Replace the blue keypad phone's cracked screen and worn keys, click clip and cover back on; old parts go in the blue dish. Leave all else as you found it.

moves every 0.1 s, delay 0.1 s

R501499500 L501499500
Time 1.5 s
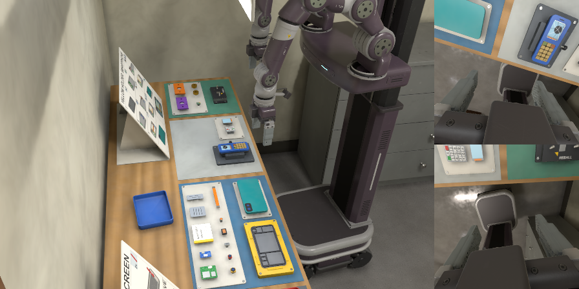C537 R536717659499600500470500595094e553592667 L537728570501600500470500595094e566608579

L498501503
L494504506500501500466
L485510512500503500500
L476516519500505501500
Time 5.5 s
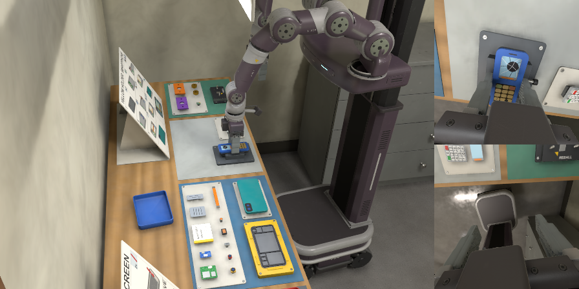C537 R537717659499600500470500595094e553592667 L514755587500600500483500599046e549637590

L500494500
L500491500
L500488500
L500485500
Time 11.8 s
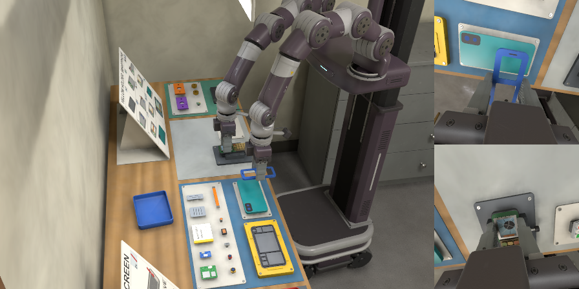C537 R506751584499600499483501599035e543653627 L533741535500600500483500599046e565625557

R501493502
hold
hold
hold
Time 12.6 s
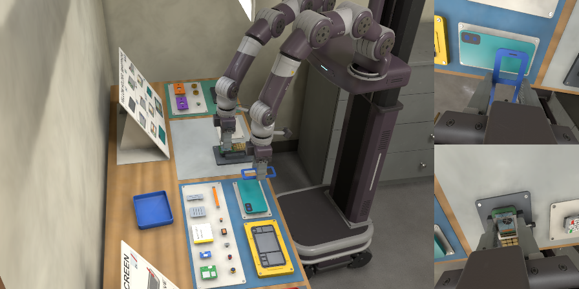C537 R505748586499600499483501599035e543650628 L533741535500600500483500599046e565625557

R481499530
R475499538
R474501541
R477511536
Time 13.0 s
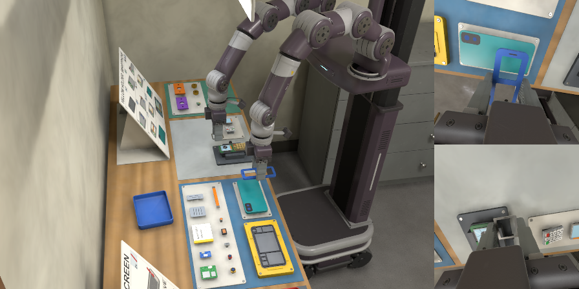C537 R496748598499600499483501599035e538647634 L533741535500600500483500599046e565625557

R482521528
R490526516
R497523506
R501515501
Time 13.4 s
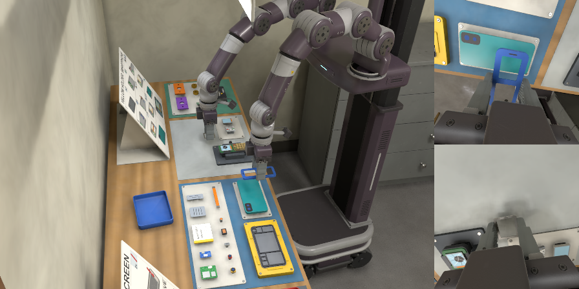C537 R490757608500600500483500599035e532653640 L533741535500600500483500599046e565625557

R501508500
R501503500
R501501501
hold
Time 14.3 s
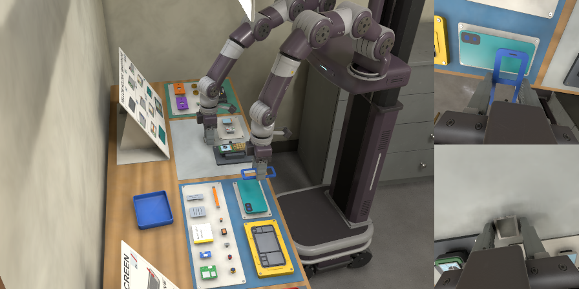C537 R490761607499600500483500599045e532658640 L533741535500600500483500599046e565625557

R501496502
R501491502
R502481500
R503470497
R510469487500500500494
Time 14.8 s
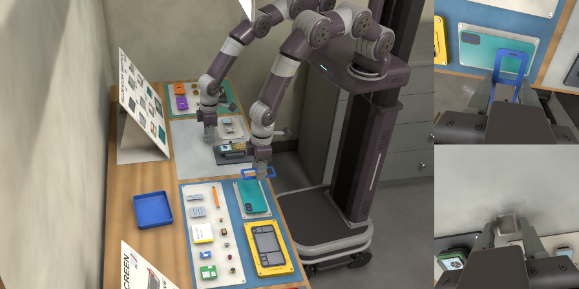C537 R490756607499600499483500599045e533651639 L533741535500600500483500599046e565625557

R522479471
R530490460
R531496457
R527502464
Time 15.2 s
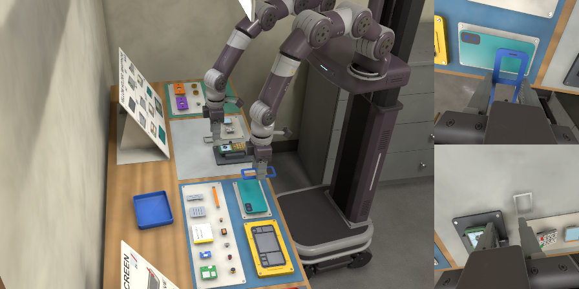C537 R499748594499600500483500599039e540648631 L533741535500600500483500599046e565625557

R519507475
R511510487
R505510496
R502506500
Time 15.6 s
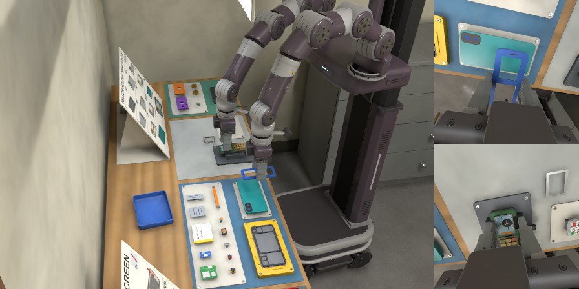C537 R506751585499600500483500599039e543653628 L533741535500600500483500599046e565625557

R501502501
hold
hold
R500499501
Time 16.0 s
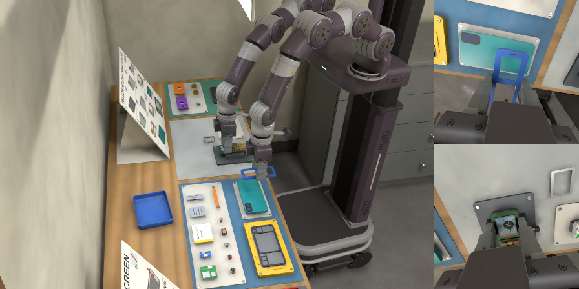C537 R506753584499600499483500599039e544655628 L533741535500600500483500599046e565625557

hold
hold
hold
R501499502500501500497
hold
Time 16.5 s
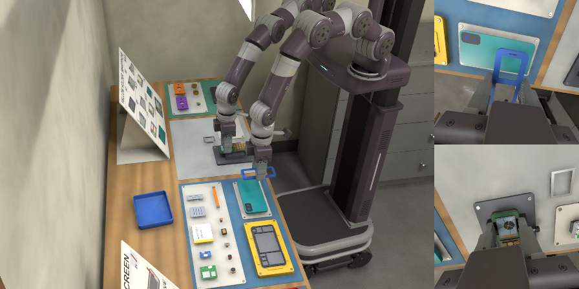C537 R506753584499600499483500599039e544655628 L533741535500600500483500599046e565625557

R501500501500500500497
hold
R501499501500500500497
hold
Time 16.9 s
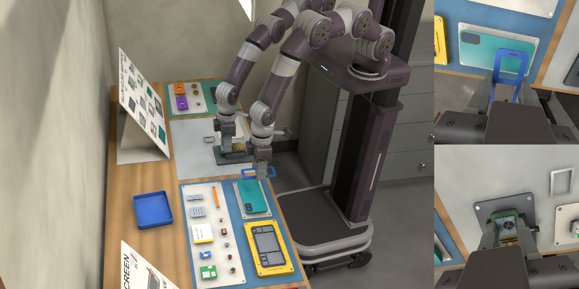C537 R506753584499600500483500599031e544655628 L533741535500600500483500599046e565625557

R501499501500500500497
hold
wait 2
R501497502
R501493502
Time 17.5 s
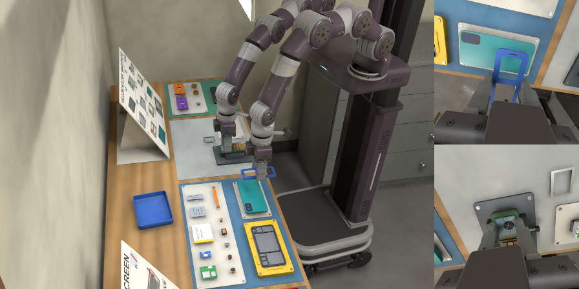C537 R506753584499600500484500599031e544655627 L533741535500600500483500599046e565625557

R501489505
R500486511500499501500
R500488525500498501500
R501491539499497501500
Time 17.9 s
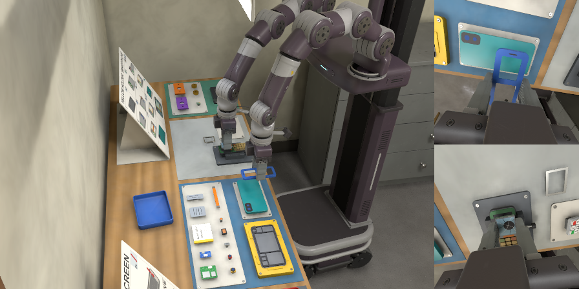C537 R506749587499600500483500598031e543646629 L533741535500600500483500599046e565625557

R502493548499497501500
R501494552500496502500
R501495554501496502500
R501495553500496501500
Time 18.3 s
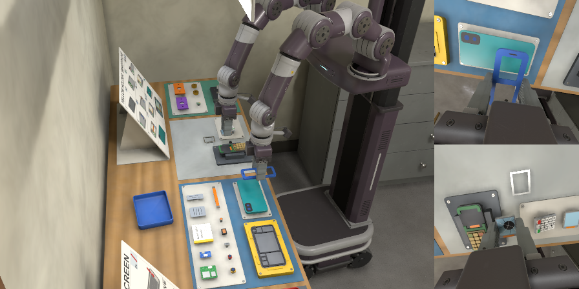C537 R506747604497600498478501598031e540635635 L533741535500600500483500599046e565625557

R501496549500497501500
R501496543500497501500
R501497531501498501500
R500498519501499501500
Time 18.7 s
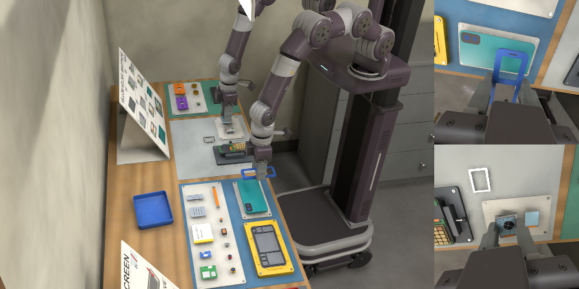C537 R506745624495600498473501596031e537627645 L533741535500600500483500599046e565625557

R501499509
hold
hold
hold
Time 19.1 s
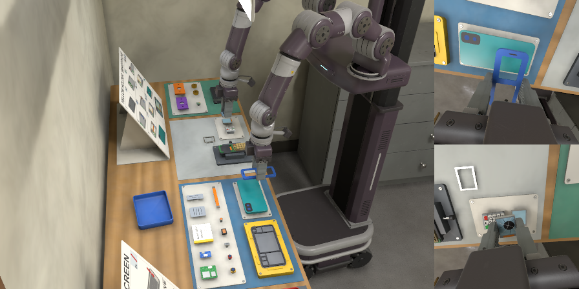C537 R506745629494600498473500596031e536626648 L533741535500600500483500599046e565625557

hold
hold
B502504500
B507512500
B512521500
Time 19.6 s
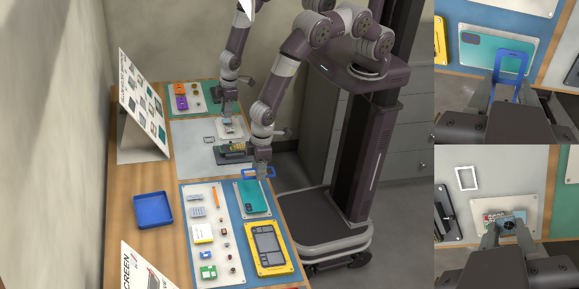C537 R506745629494600498473500596031e536626647 L533741535500600500483500599046e565625557

B517529500
R500500497 B521537500
B525544500
B528549500
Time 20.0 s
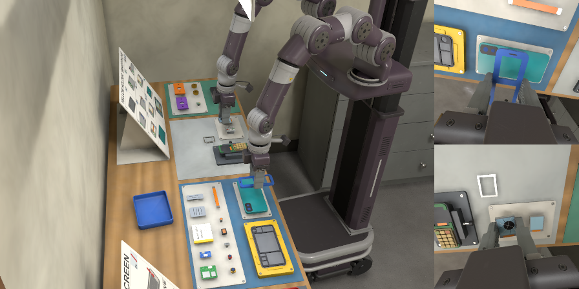C537 R503745616494600498473500596031e533626634 L530741523500600500483500599046e562625544

B531554499
B534558499
B535561500
B536562500
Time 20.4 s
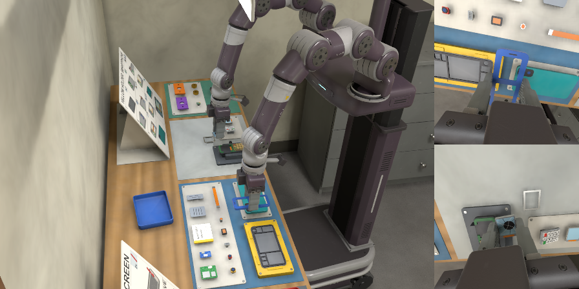C537 R498745591494600498473500596031e528626610 L524741498500600500484500599046e556625519

B536562500
B535561500
B533559500
B532555499
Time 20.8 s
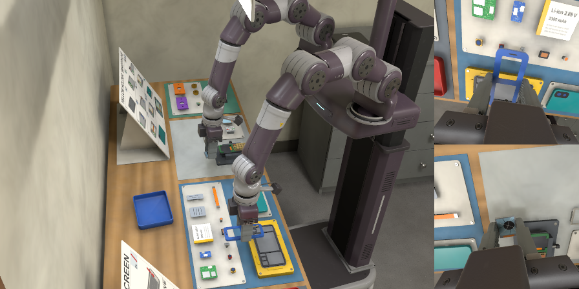C537 R491745561494600499473500596031e521626580 L518741468500600500484500599046e550625490

B529550500
B525544500
B521537500
B517529500
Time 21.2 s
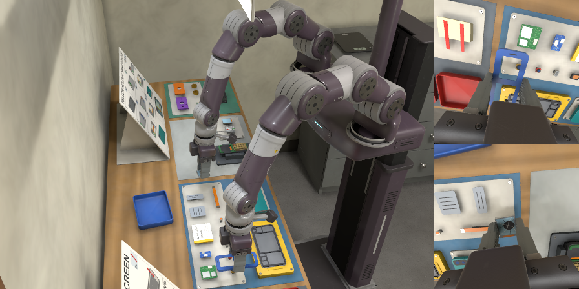C537 R486745537494600499473500596031e516626557 L512741444500600500484500599046e545625466

B513521500
B508513500
hold
hold
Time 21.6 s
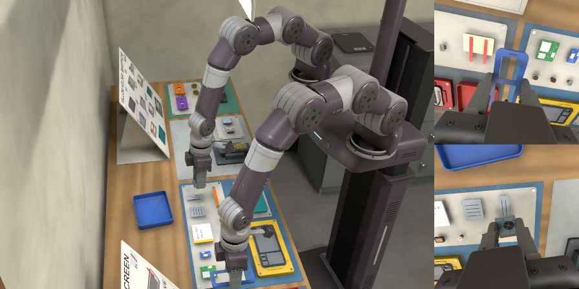C537 R483745526494600499473500596031e513626545 L510741433500600500484500599046e542625455

hold
hold
hold
hold
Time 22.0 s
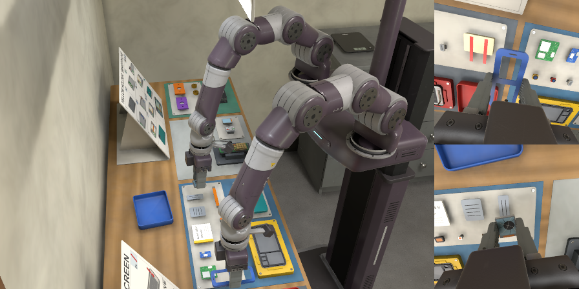C537 R483745527494600498473500596031e513626545 L510741434500600500484500599046e542625455

hold
hold
R496500501
R488501499
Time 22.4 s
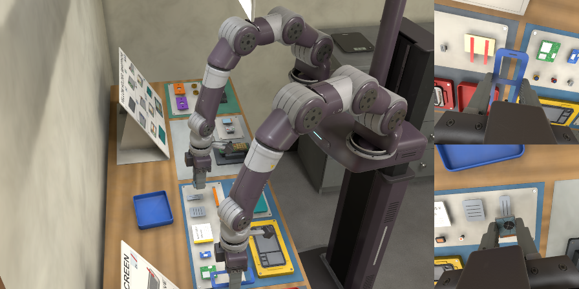C537 R483745527494600499473500596031e513626545 L510741433500600500484500599046e542625455

R476503496
R466505494
R456506493
R452507492
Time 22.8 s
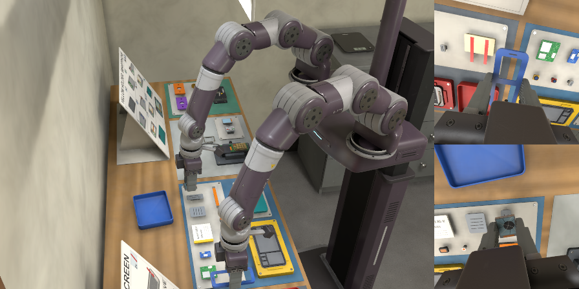C537 R474746525494600499473500596031e510631546 L510741433500600500484500599046e542625455

R454507492
R459506493499500501500
R471504495
R482502498
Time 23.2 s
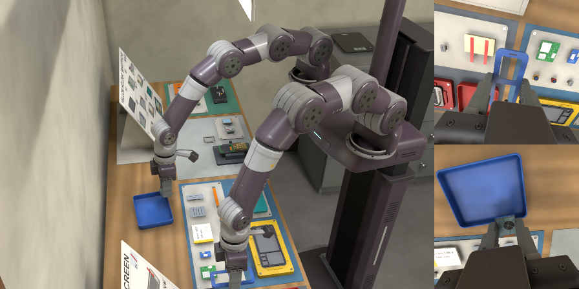C537 R455749521495600499473500596031e504646547 L510741433500600500484500599046e542625455

R492500499
hold
hold
hold
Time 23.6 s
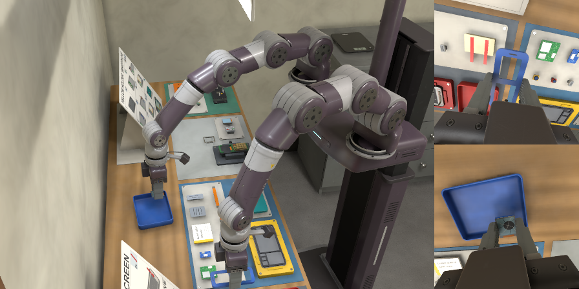C537 R450750520494600498473500596031e503652548 L510741433500600500484500599046e542625455

R500505501500499501500
R500511501500498501500
R500517501
R500519500
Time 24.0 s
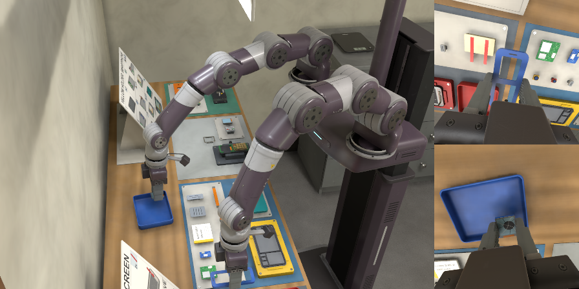C537 R450752520493600498471500596031e503654548 L510741433500600500484500599046e542625455

R501515501
R501508501
hold
R501500501
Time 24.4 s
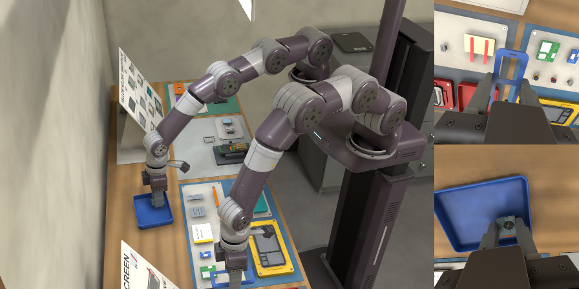C537 R449759520493600498471500596031e503661548 L510741433500600500484500599046e542625455

hold
hold
R501499501500499500510
hold
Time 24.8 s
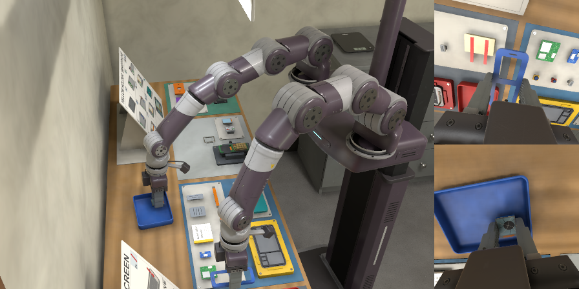C537 R449759520493600498471500596033e503661548 L510741433500600500484500599046e542625455

hold
hold
R501498501
R501494501
R502487502
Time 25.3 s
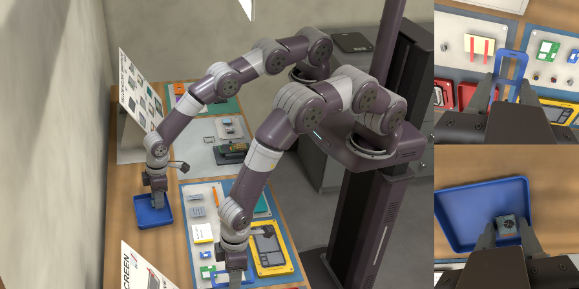C537 R449759520493600498470500595041e503661548 L510741433500600500484500599046e542625455

R505477504
R510471509500501499506
R521477520
R533488532500502498500
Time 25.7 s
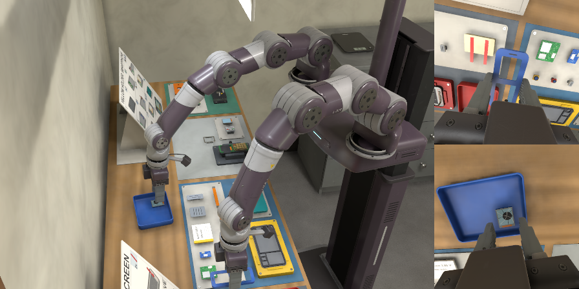C537 R451751521493600498471500596048e503650548 L510741433500600500484500599046e542625455

R541495539501502497500
R542497540501502497500
R542498539501502497500
R542499539501503497500
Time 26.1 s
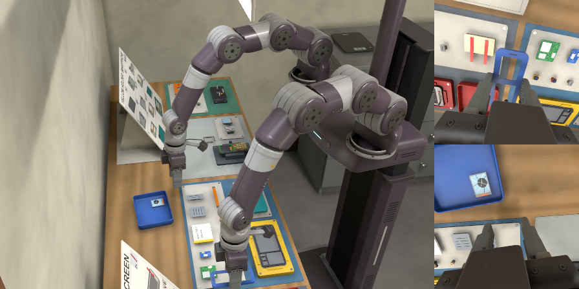C537 R466748535495600498473500596047e505634554 L510741433500600500484500599046e542625455

R542499539
R541499540501502498500
R541499539500502498500
R541500539500503499500
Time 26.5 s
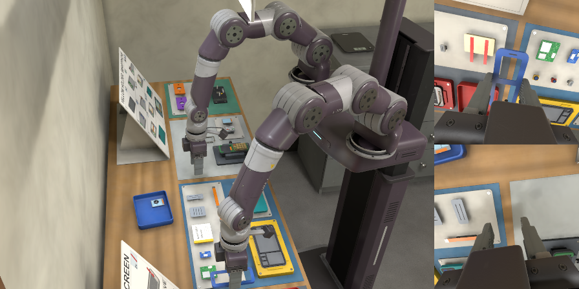C537 R482748551498600499476500597047e507626561 L510741433500600500484500599046e542625455

R541500539
R541499539501502499500
R541499538500502499500e506496527 Le498501500
R541500537500503499500
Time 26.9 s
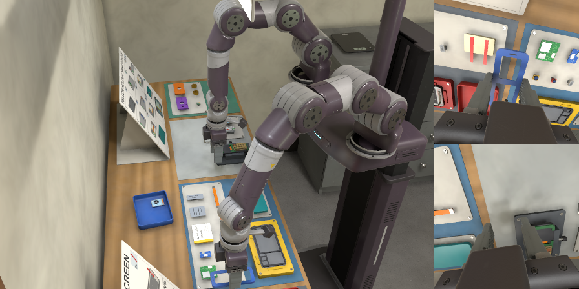C537 R499748568498600500479500598047e509622570 L510741433500600500484500599046e542625455

R540500536
R536501534500502500500
R526505525
R516510515
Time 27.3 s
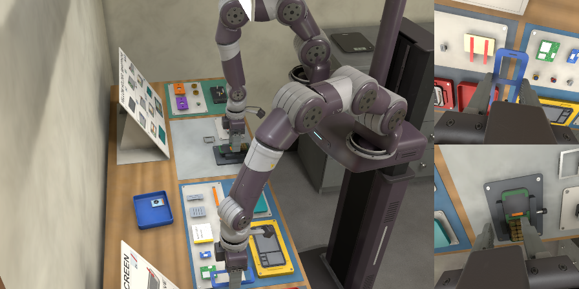C537 R515748583499600499482501598047e511622583 L510741433500600500484500599046e542625455

R507511507
R503509502
R501505500
hold
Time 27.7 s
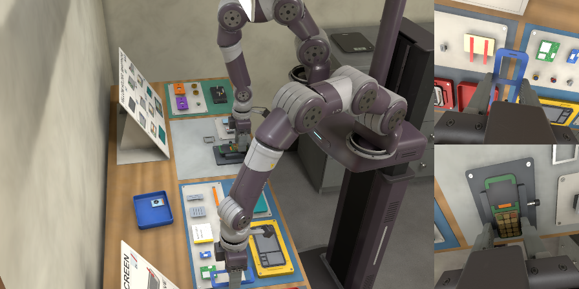C537 R519753587499600499483501598047e510626588 L510741433500600500484500599046e542625455

hold
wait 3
R501500500
hold
hold
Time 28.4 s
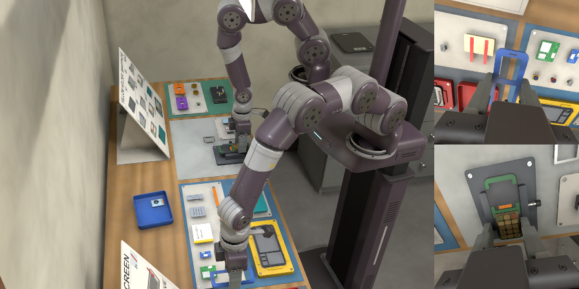C537 R519753586499600499483501598047e510627587 L510741433500600500484500599046e542625455

hold
R499500502
R499500503
R499501502
R500501501
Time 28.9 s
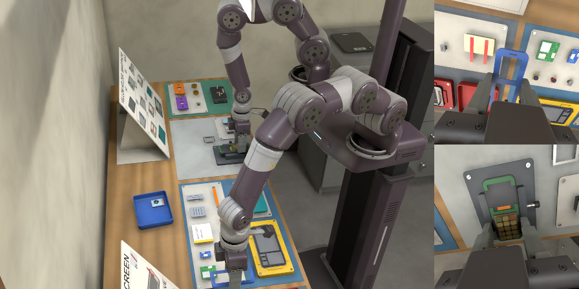C537 R518753587499600499483501598047e510627588 L510741433500600500484500599046e542625455

hold
hold
R501500500500500500497
R501500500500500500497
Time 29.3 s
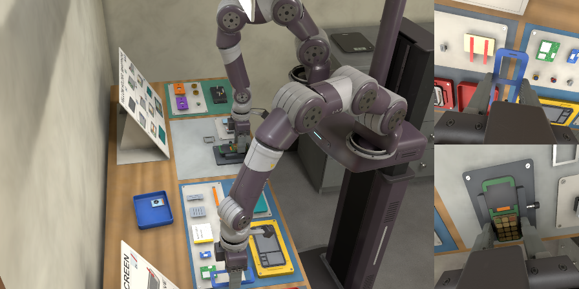C537 R518754587499600499483501598047e509628588 L510741433500600500484500599046e542625455

R501500501500500500497
R501499501
R501499500500500500497
hold
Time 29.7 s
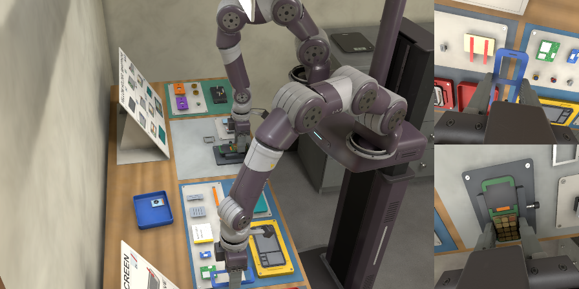C537 R518754587499600499483501598038e509628588 L510741433500600500484500599046e542625455

R501499500500500500497
hold
R501500500500500500497
hold
R501499500500500500497
R501499500500500500497
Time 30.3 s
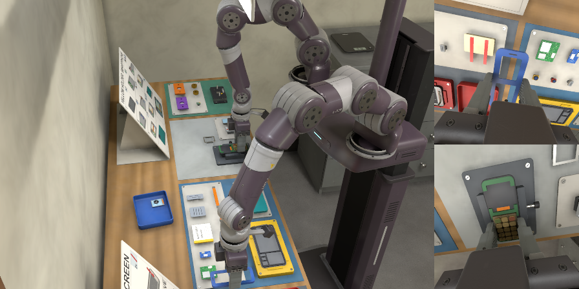C537 R518754587499600500483500599036e509628588 L510741433500600500484500599046e542625455

R501499500500500500497
R501500500500500500497
R501500500500500500497
hold
R501499500500500500497
R501496500500500500497
R500492499500500500497
R497487495
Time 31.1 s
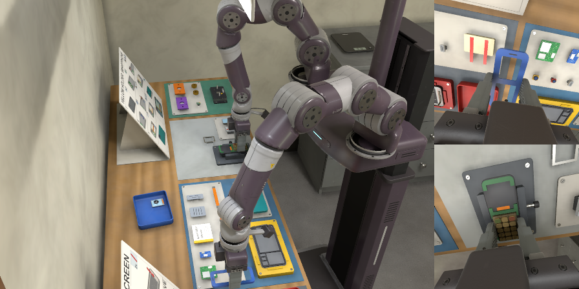C537 R518753587499600500483500599036e510627588 L510741433500600500484500599046e542625455

R491484489
R481488477500499500497
R470495465500498500497
R465499458499498500497
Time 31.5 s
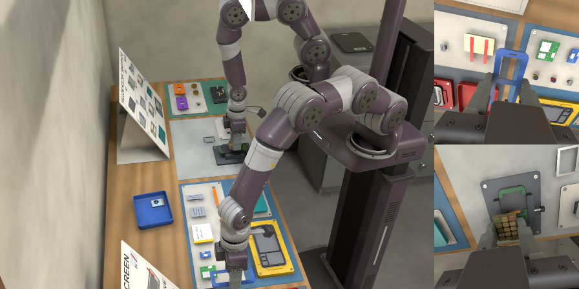C537 R512748580499600500482500598036e511621582 L510741433500600500484500599046e542625455

R463500456499498500497
R462500456500498501497
R463500456500498501497
R464501455499498500497
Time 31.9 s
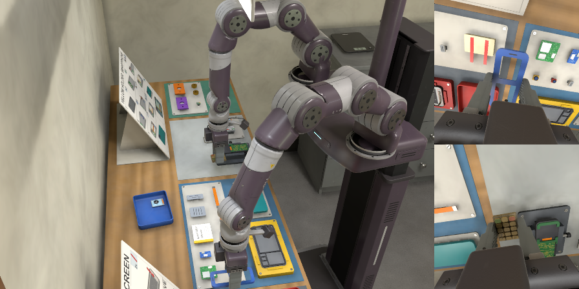C537 R496748561499600500479500598036e510622567 L510741433500600500484500599046e542625455

R463501454499497500497
R462500454499497502500
R461500455498498504497
R461500455498498506497
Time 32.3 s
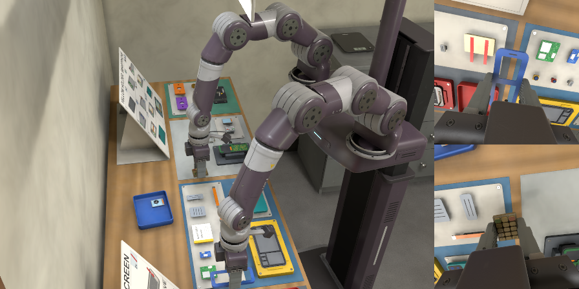C537 R481748542498600500476500597036e509627556 L510741433500600500484500599046e542625455

R461500454498498506497
R461499454498498506497
R461500455497498506497
R463500458498498506497
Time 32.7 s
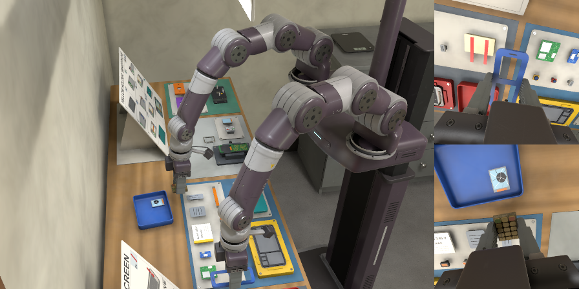C537 R465748522491600498473500596036e508635547 L510741433500600500484500599046e542625455

R467501463498498505497
R476502473498498504497
R485504484498499503497
R493503494499500502497
